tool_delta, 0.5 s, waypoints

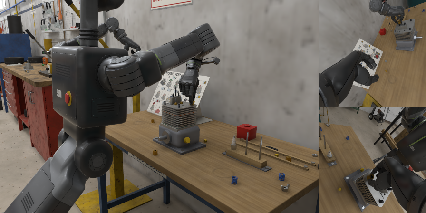R 140 266 1159, 1 100 0, -39 0 -92, 3, tips 15 34 124, 15 62 125, 7 44 63, -10 42 56, -22 41 51. L -146 120 1460, 0 100 -1, -100 0 8, 26, tips 15 -26 124, 24 -67 126, 7 -68 125, -10 -41 66, -21 -40 59. Base. Camera 1233, 0 24 97, 100 1 0

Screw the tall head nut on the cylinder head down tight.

R501499499500500525497t502515494i502486495m500501499r500502499l500501500 L500500500500500500501t500500500i500500500m500500500l500500500 B500500500
